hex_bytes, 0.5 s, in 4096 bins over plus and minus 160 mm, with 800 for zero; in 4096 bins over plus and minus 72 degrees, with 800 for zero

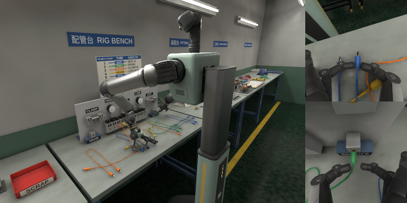R 44 587 1532, -48 77 41, 65 1 76, 20, tips 0 -20 129, 23 102 129, 0 17 130, -23 103 129. L -77 631 955, 40 73 -55, -89 16 -44, 11, tips 0 19 128, 23 -103 129, 0 -11 131, -23 -102 129. Base. Camera 637, -1 29 96, 100 2 0

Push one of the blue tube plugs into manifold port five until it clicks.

800800800800800800DC18008008008008008008007EA8028008008007FF7F8800800800800FFF80074D78E80084F84580091E72480084883A800800800
